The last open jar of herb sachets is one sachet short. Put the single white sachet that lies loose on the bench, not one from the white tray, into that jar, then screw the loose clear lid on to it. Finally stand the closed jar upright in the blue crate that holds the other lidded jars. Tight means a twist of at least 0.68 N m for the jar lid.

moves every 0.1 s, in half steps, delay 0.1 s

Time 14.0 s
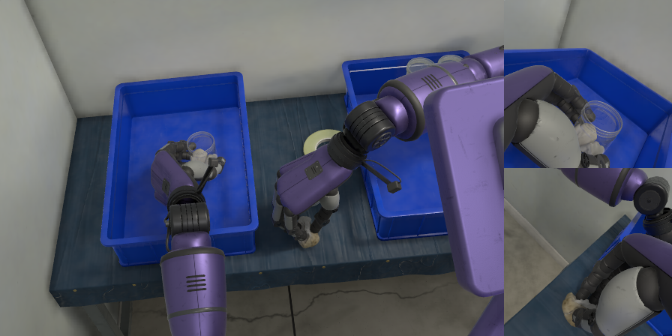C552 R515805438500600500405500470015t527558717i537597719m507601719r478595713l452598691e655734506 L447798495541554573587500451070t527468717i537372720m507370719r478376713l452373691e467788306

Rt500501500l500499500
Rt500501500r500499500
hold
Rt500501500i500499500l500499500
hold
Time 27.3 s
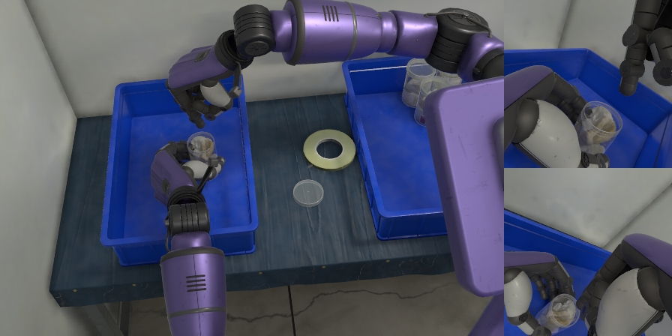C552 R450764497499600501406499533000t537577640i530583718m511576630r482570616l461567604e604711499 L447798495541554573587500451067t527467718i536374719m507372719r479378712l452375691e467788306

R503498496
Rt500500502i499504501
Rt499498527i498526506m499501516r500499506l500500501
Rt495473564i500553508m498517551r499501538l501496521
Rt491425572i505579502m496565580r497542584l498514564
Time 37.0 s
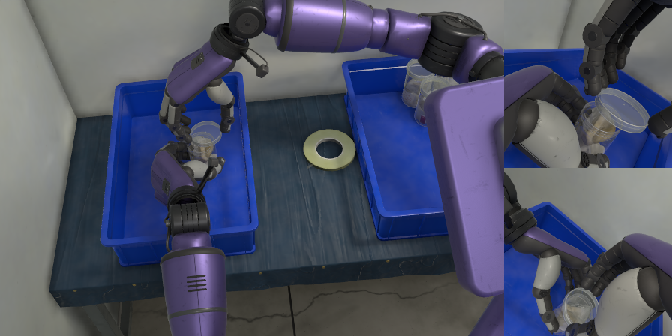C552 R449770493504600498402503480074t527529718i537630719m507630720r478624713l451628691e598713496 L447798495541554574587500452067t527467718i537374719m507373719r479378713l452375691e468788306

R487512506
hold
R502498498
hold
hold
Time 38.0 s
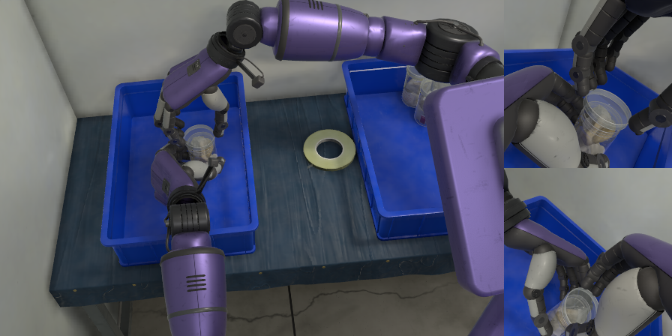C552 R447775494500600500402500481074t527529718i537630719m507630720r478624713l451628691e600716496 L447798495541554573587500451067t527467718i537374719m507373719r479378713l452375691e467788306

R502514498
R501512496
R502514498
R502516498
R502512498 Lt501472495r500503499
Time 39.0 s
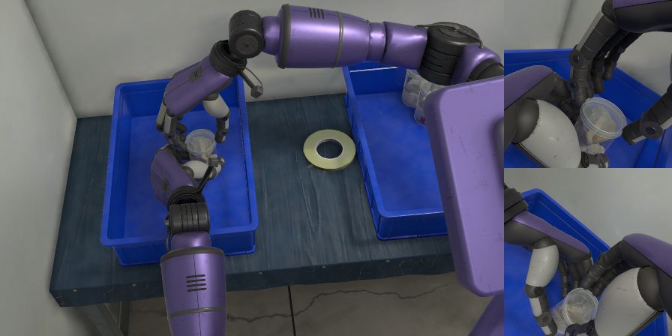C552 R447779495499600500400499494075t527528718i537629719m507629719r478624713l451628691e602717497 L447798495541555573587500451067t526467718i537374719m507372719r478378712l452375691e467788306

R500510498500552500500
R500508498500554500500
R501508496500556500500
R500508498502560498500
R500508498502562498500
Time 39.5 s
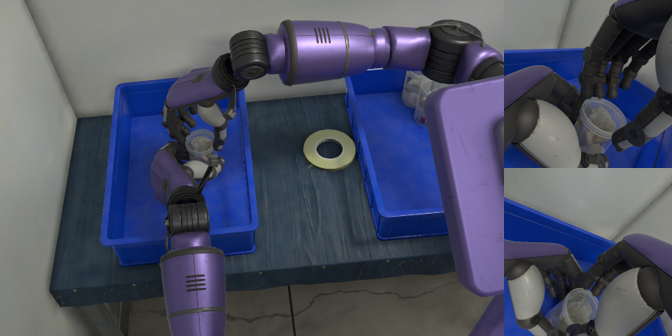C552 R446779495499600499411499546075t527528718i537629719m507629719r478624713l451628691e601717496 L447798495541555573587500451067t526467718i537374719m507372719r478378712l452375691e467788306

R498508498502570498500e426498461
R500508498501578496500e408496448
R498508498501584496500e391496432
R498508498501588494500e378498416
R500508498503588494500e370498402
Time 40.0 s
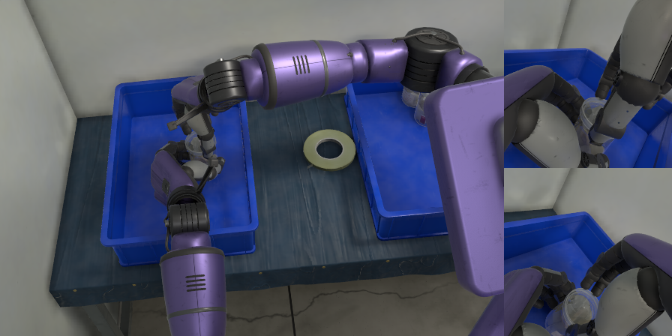C552 R446779496497600498467500594075t526528718i537629719m507629719r478624713l451628691e582715485 L447798495541554573587500451067t526467718i537374719m507372719r478378712l452375691e467788306

R500506498503586493500e371498388
R501506496503578494500
R503506494503564494500
R503506494505552495500e406484393
R503508494505548497500e411472391
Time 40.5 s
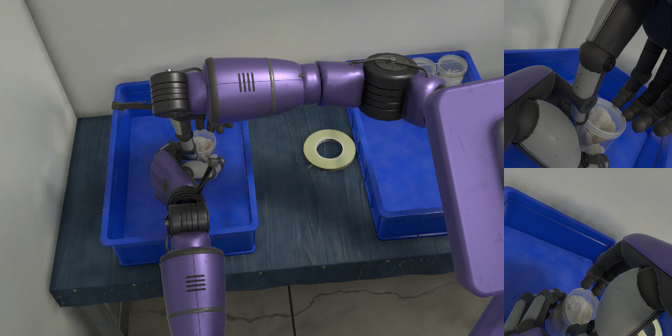C552 R446779496500600499533501594075t526529718i537629719m507630719r478624713l451628691e558712463 L447798495541554573587500451067t526467718i537374719m507372719r478378712l452375691e467788306

R505506493504540499500t503510499e421470399
R505506493502530498500e439480405
R507506495502522500500
R507506493502522500500
R510504492502520498500
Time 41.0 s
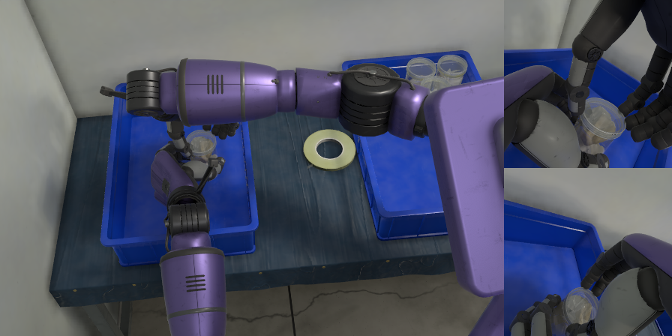C552 R447780496500600499559500580075t527529718i537630719m507630719r478624713l451628691e547706448 L447798495541554573587500451067t526467718i537374719m507372719r478378712l452375691e467788306

R512506490
hold
hold
hold
Rt501508499
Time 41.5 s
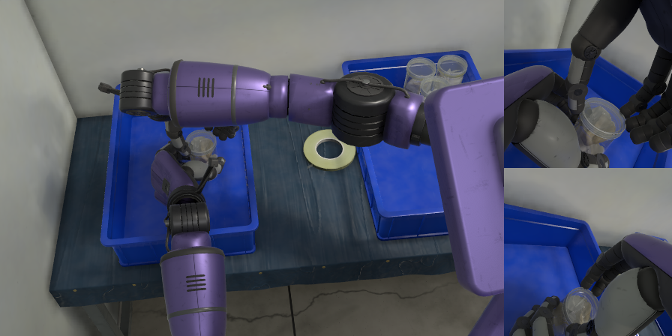C552 R447779496501600500563499578075t527529718i537630719m507630720r478624713l451628691e545705443 L447798495541554573587500451067t526467718i537374719m507372719r478378712l452375691e467788306

Rt500503500i500498500m500498500
Rt500499500i500501500m500501500
Rt500498500i500502500m500502500r500502500l500502500
Rt500497500i500503500m500503500r500504500l500504500
Rt500496500i500504500m500504500r500505500l500505500
Rt500495500i500507500m500508500r500514500l500513500
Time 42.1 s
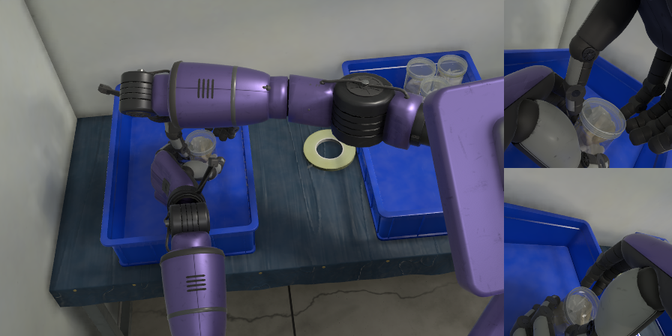C552 R447781496502600500563499578080t527526718i537633719m507633720r478626713l451631691e544706443 L447798495541554573587500451067t527467718i537374719m507372719r478378712l452375691e467788306

Rt500497500i500506500r500514500l501512500
Rl501509500
Rt499501499
hold
hold
hold
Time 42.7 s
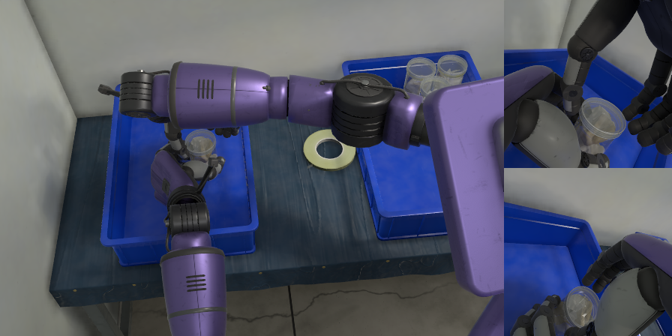C552 R447780496502600500563499578090t526524717i537639719m507640720r478641713l452644692e544706443 L447798495541554573587500451067t527467718i537374719m507372719r478378712l452375691e467788306

R509498494500494502500
R505494495500486502500
R505494497500480502500e506500511
R505496497498478502500
R503496496498470502500
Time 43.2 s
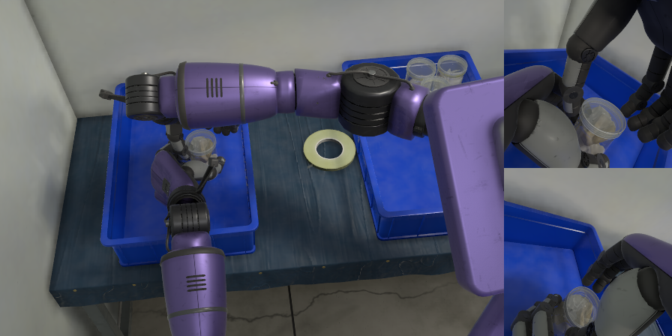C552 R446780496500600502552498585090t526524717i537639719m507640720r478641713l452644692e551706454 L447798495541554573587500451067t527467718i537374719m507372719r478378712l452375691e467788306

R500496498496460499500e526502535
R502498498496456499500
R502496498496452499500
R501496496496440501500
R501498496496428501500e570504570
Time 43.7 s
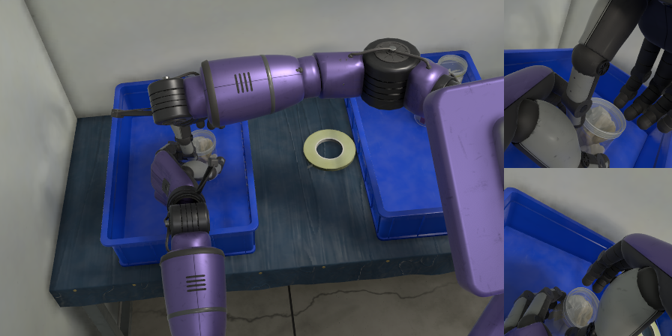C552 R446780496501600502509498600090t526524717i537639719m507640720r478641713l452644692e566706472 L447798495541554573587500451067t527467718i537374719m507372719r478378712l452375691e467788306

R505498495496418501500e581516575
R505496495496414501500
R503494496496412501500
R502496498495414503500e582524552
R505496497495420505500
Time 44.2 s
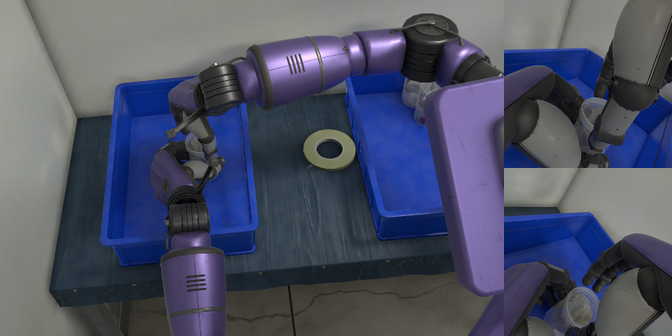C552 R446780495502600502434500575090t526524717i537639719m507640720r478641713l452644692e590707492 L447798495541554573587500451067t527467718i537374719m507372719r478378712l452375691e467788306

R507494497495430505500
R506494499495436505500e539522520
R502496498495442505500
R504494501497446506500
R504494499497448506500i500501500
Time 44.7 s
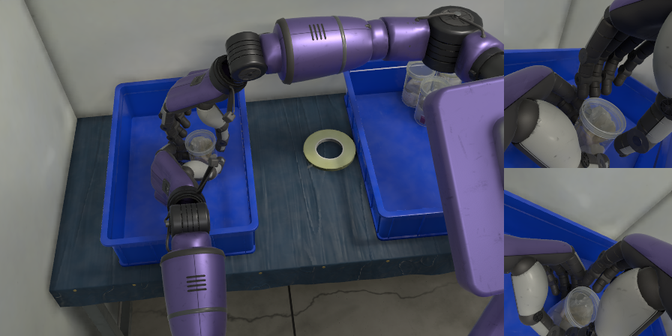C552 R447780494501600501403501522090t526524717i537639719m507640720r478641713l452644692e602710498 L447798495541554574587500452067t527467718i537374719m507372719r478378712l452375691e468788306

R502496498497450504500i500501500
R502498500497458504500
R502496500497476504500
hold
R502496498500502502500
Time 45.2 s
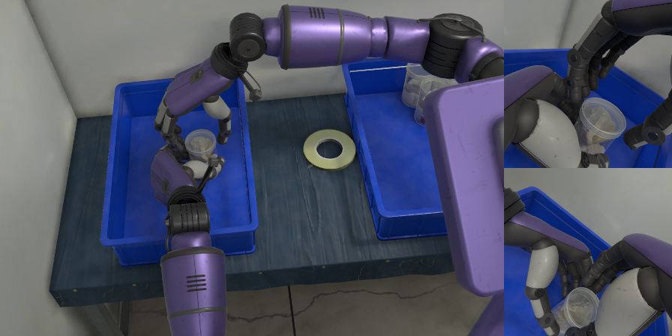C552 R447780494500600500400500490090t526524717i537640719m507640720r478641713l452644692e602714498 L447798495541554573587500451067t527467718i537374719m507372719r478378712l452375691e468788306

hold
Rt500504500i500496500m500495499r500496500l500498500
R502500498t500512500i500488500m500487499r500488500l500490500e476500489
R502504498i500488500r500488500e474502489
R500504498t500499500i500501500m500501500r500495500e474512487
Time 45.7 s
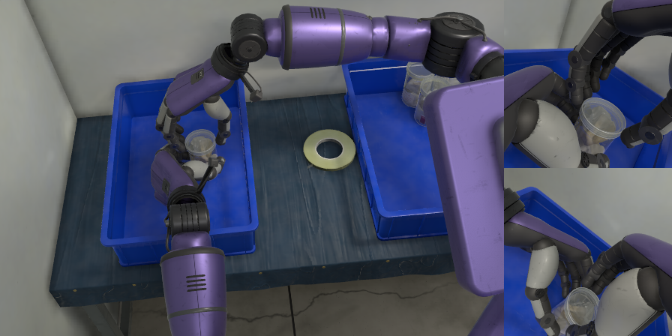C552 R447780494499600500400499491076t526529717i537631719m507632719r478631713l452636692e603713498 L447798495541554573587500451067t527467718i537374719m507372719r478378712l452375691e467788306

R502504498t501508499i500500499m500501499
R502504498t502520497i499495499m501498499r500501500
Rt502527496i499488499m501494499
Ri499488499
R498500498500502500500t501526496i500485498m500490499r500497500l500497500
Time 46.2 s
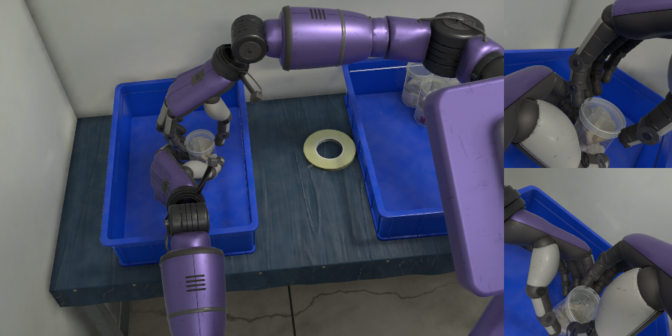C552 R447781494499600500400499491074t527533717i537632719m507634719r478631713l452634692e603713498 L446798495541554573587500451067t527466718i537374719m507372719r478378712l452375691e467788306

R498500498500516500500m500490498
R498500498500532500500r500497500 L504498499500498500500
R500500498502546500500e483510491 L504498499500496500500
R500500498502552500500
R498502498502556500500
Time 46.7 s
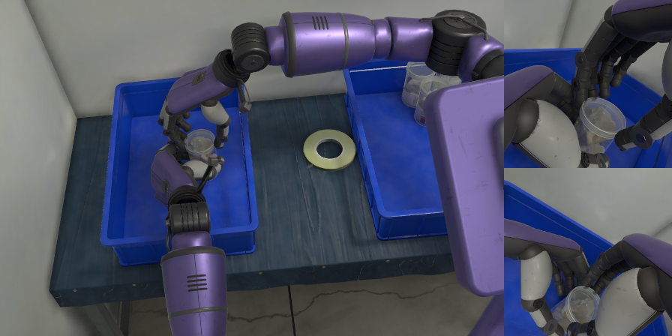C552 R447781494499600500403499523073t526533717i538631719m507633719r478627713l452632692e604712498 L447798495540554574588500452067t527467718i537374719m507372719r478378712l452375691e468788306

R496500497502558500500 L505498497500498500500
R498500498502562498500 L505496497500496500500
R498502500501568496500e426496461
R498502500501576496500 L502498498502496500500
R498500500503582496500t503527495 L503498496
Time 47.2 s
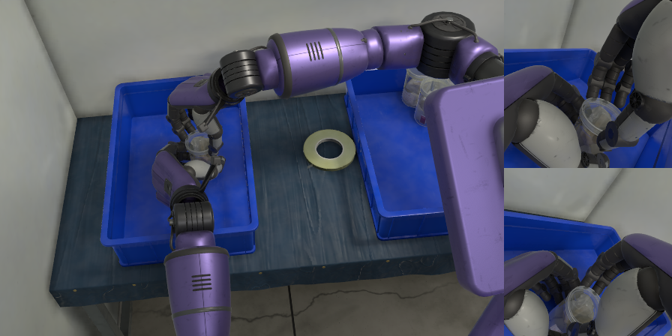C552 R446781495498600499436500576073t526533717i538631719m507633719r478627713l452632692e593710493 L447798495538554575589500454067t527466718i537374719m507372719r478378712l452375691e470790307

R498502500503584494500e383498421 L503496496500496500500
R498502500503584494500 L503496496500496500500
R500500500503586494500 L502498498500496500500
R502502498503578494500 L502498498
R503502496503560494500 L502498498502496500500
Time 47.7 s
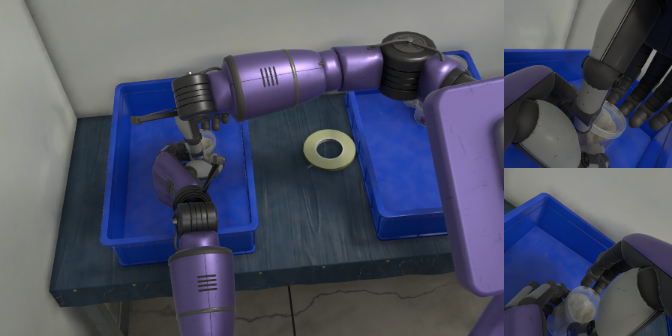C552 R446781496498600499509501600073t526533717i538631719m507633719r478627713l452632692e568710474 L447798495536555575590500457067t527467718i537374719m507372719r478378712l452375691e472791307

R503500496503544494500e416498407
R505502497503542496500 L502498498500496500500
R505502497502542498500t506527495e427484405 L502498498500496500500
R507502495502540498500 L502498498500494500500
R509500496502536500500t510527496i498486498e428486397
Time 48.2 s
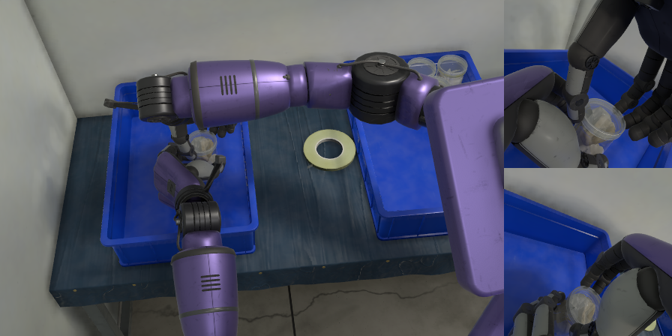C552 R446781496501600500546500589073t521533717i538631719m507634719r478627713l452632692e553706456 L447798495535555576591500458067t525466717i537374719m507372719r478377712l452375691e473791307

R509500496500530500500 L500498498502492500500
R511500498500526500500t512527496 Lt504473495i498514497m501511496r501504499
R515502497500520498500 L499498496500492498500
R515500495502514498500 L499498496500492498500
R517500495 Lt506474495i499513497r500504499
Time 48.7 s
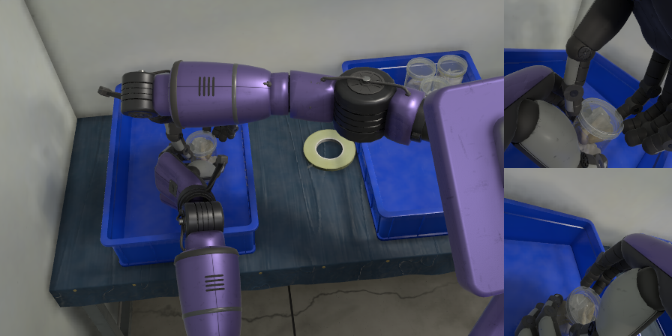C552 R446781496502600499561500579073t521532717i538630719m507634719r478627713l452632692e544703442 L447798495534554577591500460065t524465717i536375719m508372719r479375713l452375691e475792307

Rt514528495i497487498
hold
hold
L495498495500488500500
Rt515529495 L495498493500484500500t505475496m500512496
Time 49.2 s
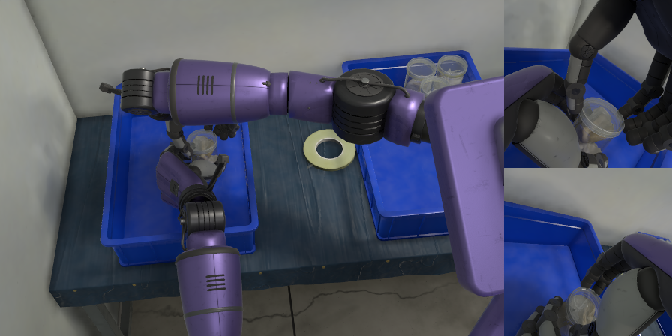C552 R447781497501600499563500578074t523531717i537630719m507632719r478627713l452632692e545703443 L448798496533554577592500460066t526465717i537375719m508372719r479376712l452375691e476793308

L497498493500482500500
L497498493500482500500
L497498493500484500500
hold
L495498495500490500500
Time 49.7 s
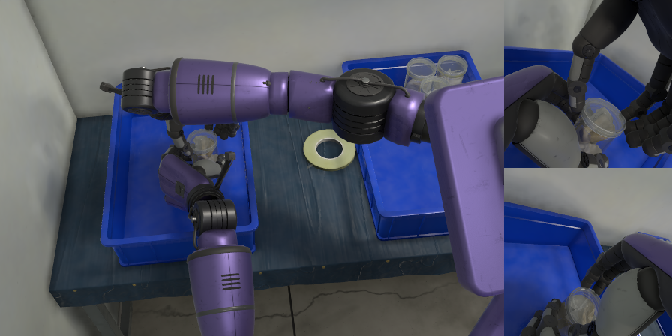C552 R447781498501600499563500578074t523531717i537630719m507632719r478627713l452632692e545703443 L448798496527554580595500468067t526466717i537374719m508372719r479376712l452375691e481795309

Rt515530495 Lt506473496
hold
hold
hold
R507502475504500499500
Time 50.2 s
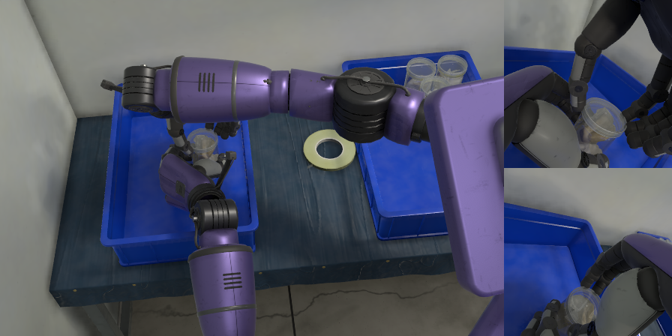C552 R447781498501600498563501577074t524531717i537630719m507632719r478627713l452632692e545703444 L448798496527554580595500468068t526467718i537374719m508372719r479377712l452375691e482795310

hold
hold
Rt516530495m499492499 L496498491500484500500e513502515
L498498489500478500500e521504518
L498500491500474502500e528504522
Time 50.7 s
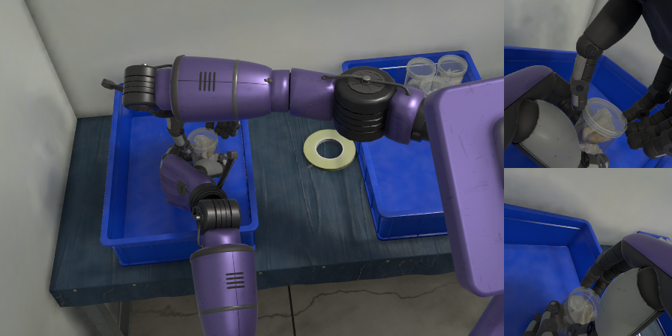C552 R447781498501600498563501577073t525531717i537630719m506631719r478627713l452632692e545703445 L448798496523554581596500473068t527467718i537373720m508372719r479377712l452375691e483796310

L497498493500474500500e528500526
L496498491500478500500e520496522
L496498491500482500500e512492521
Lt507471495m499511497r500501500e509492518
hold
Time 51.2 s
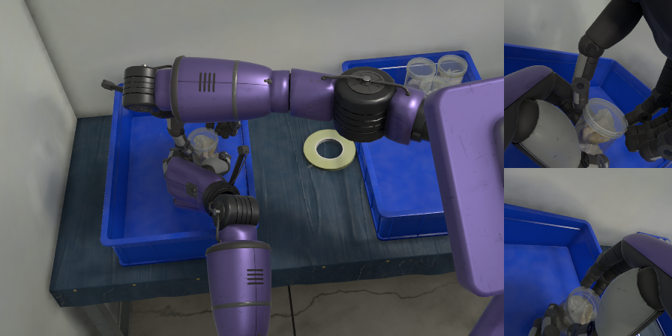C552 R447781499501600499563500577073t525531717i537630719m506631719r478627713l452632692e545703444 L448798496514554583599500483069t526468718i537373720m508372719r479377712l452375691e485796312

L493498493
hold
Rt517530495m500493498
hold
L493498493500490500500
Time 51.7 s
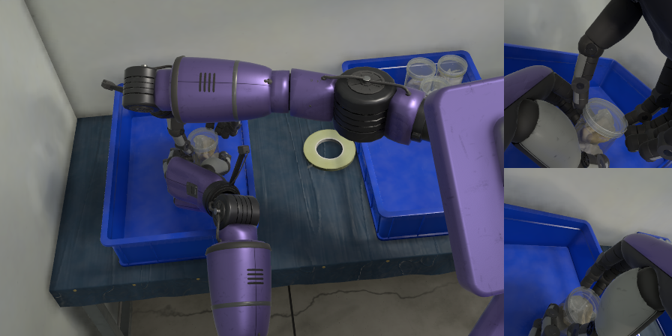C552 R448781499501600499563500577073t526531717i537630719m506631719r478627713l452632692e545703444 L448798496515554583598500483069t526467718i537373720m507372719r479377712l452375691e485796312

L493498493500488500500e505494517
L495498493500486500500e499490516
L496498491500486500500e497488516
L494498491500486500500e497488516
L493498493e493486515
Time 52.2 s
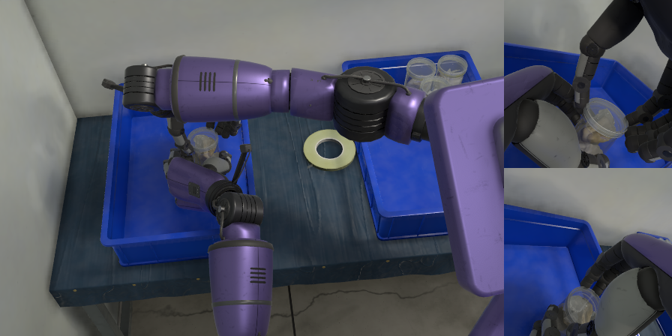C552 R448781499501600499564500577073t532531718i537631719m506630719r478627713l452632692e545703445 L448798495511554583599500487069t528468718i537372720m507373719r479378712l452375691e482795312

Rt507529494i498486497 L497498495500490500500i498517496m500510497r500502500e491486515
hold
R507502475t505528495i498484497
Lr500502500
hold
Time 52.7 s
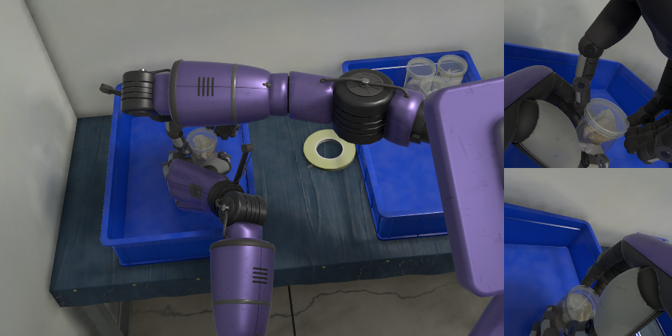C552 R447781497502600500563499578073t532533717i537632719m505632719r478627713l452632692e545704443 L447798495509554584599500489069t526468718i536372719m507372719r479380712l452375691e480794312

Rt505526495m501492498
Lr499499500
Rt503519497i498487498m501494499
Rt501507499i499496499m500498499
Rt500499500i500501500m500501500r500501500l500501500
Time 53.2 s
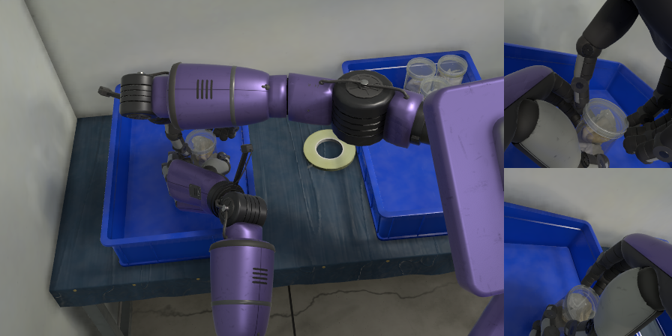C552 R446781497502600501562498578074t531533717i537633719m506633719r478627713l452632692e544704443 L447798495508554584599500490069t526468718i536372719m507372719r478380712l452375691e480794312

Rt501498500i500502500m500502500r500503500l500503500 Lr500501500
Rt501497500i500502500m500502500r500504500l500504500
Rt501496500i500503500m500504500r500505500l500505500
Rt498492500i499506500m500505500r500511500l500509500 L504496501
Rt496493500i499506500m501504500l500508500 Lt502471495i500517497r500499500
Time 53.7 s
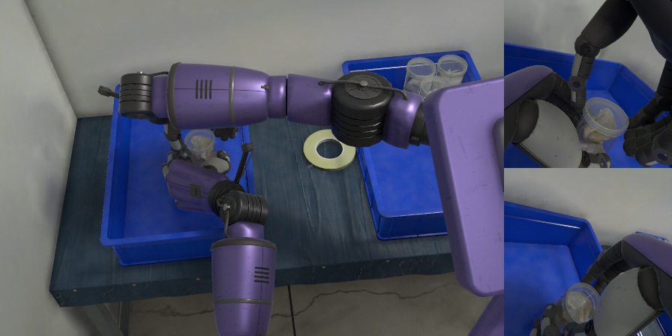C552 R446781496502600500563499578085t531528718i537640719m506638719r478635713l452639692e544704442 L447798495508554584600500491069t530468718i535372719m506374718r478381712l452375691e481794312

Rt496496500i499505500
Rt496498500i500499500l500502499
Ri500497500 Lt500471495r500501500
Rt498499500
Ri500498500
Rt501500500 Lt499471495r500499500
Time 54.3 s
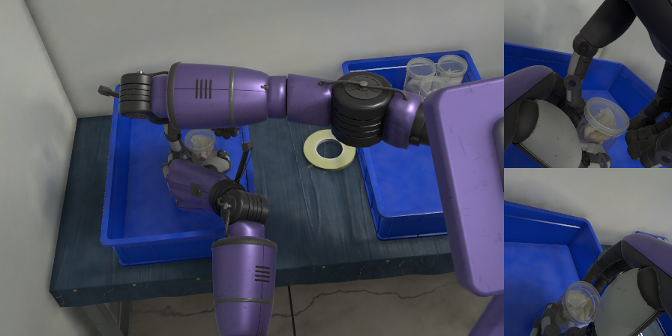C552 R446781496502600500563499577091t526523718i536641719m507640719r478641713l452644691e544704442 L447798495507554584600500491069t530468718i536372719m506374718r478381712l452375691e481794313

Rt501500500
R511496496500492502500
R508492500500484502500
R509490504500480502500 Lr500501500
R508490502498480502500
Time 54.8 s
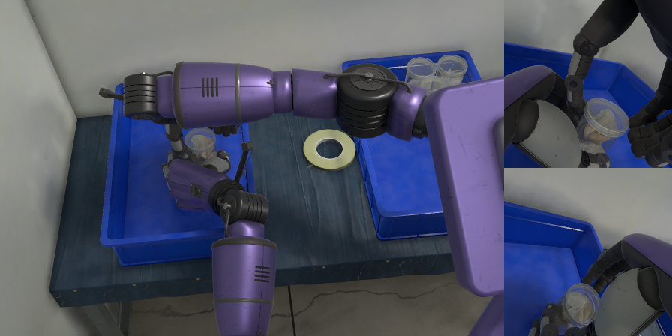C552 R447780497501600502556498583091t526523718i536640719m507640719r478641713l452644691e549704451 L447798495507554584600500491069t528468718i536372719m506373718r478380712l452375691e481794313

R502494500498472500500
R500498500496462499500e525502531
R500498498496456499500 Lt500471495r500499500
R503496496498454502500
R503496494498442502500
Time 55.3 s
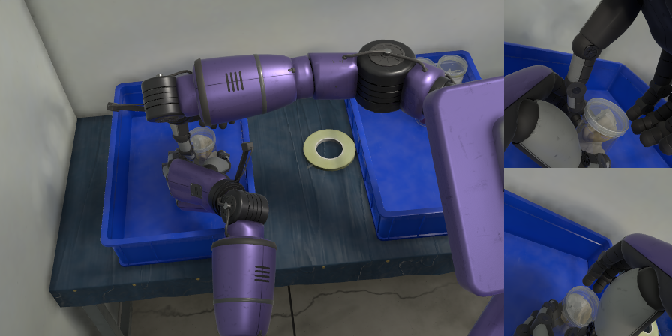C552 R446779497501600502523498597091t527523718i536640719m507640719r478641713l452644691e561703468 L447798495507554584600500491069t527468718i536372719m506373719r478380712l452375691e481793313

R503500494496430501500e568504570
R504498499496422501500 Lt500471495i500517497r500501500
R505496497494420501500
R505496495496432501500e569514552
R503498496495448503500
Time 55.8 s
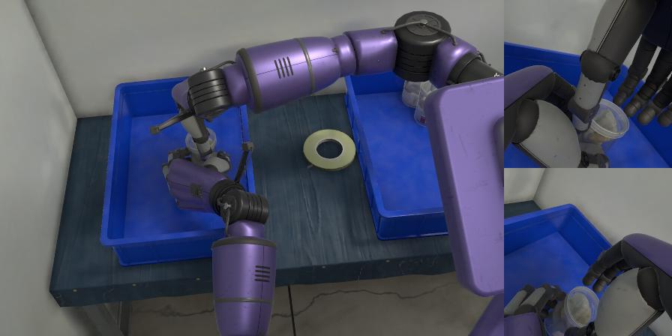C552 R446780496501600502455498589091t527523718i537640719m507640719r478641713l452644691e584702488 L447798495507554584600500491069t526467718i536372719m506373719r478381712l452375691e481794313

R503496496495472503500 Lr500499500
hold
hold
hold
R500502498t500503500i500498500m500497500r500497500l500496500
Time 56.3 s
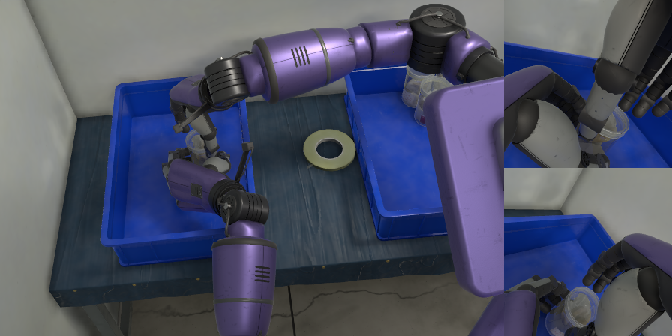C552 R446780496500600501444499583091t527523718i537640719m507640719r478641713l452644691e589703491 L447798495507554584600500491069t526468718i536372719m506373719r478380712l452375691e481794313

R500506498t500511500i500489500m500489500r500489500l500488500 Lr500501500
R502506498t500512500i500488500m500488500r500488500l500487500
R502504498t500511500i500490500m501500500r500495500l500494500
Rt500504499i500501499m500500499r500499500l500501500
Rt501515498i500496499m500497499r500501500
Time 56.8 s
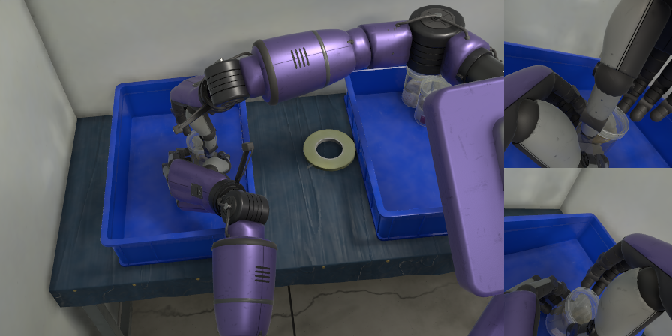C552 R446781496500600500444499583076t527531718i537632720m507635719r478631713l452633691e589704491 L447798495507554584600500491069t525468718i536372719m506373719r478381712l452375691e481794313

Rt501524495i500489498m500492498
R502500498t501524496
R502500498500510500500t501526495i499484498m501488498r500496500l500496500
R502500498500520500500
R500500498500524500500t503525496m500488498
